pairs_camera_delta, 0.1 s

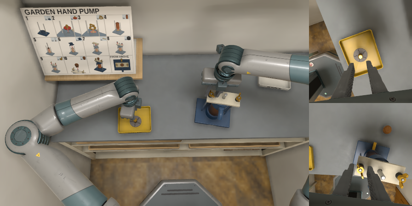R 233 -40 954, 0 36 93, 100 7 -3, 34. L -94 45 1029, 1 35 94, 16 -93 34, 32. Base. Camera 1916, 0 -35 -94

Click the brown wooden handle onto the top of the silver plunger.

R: position x=+0 y=-1 z=-3 | L: position x=+0 y=+0 z=+0 | base forward=+0 left=+0 turn_left=+0.0
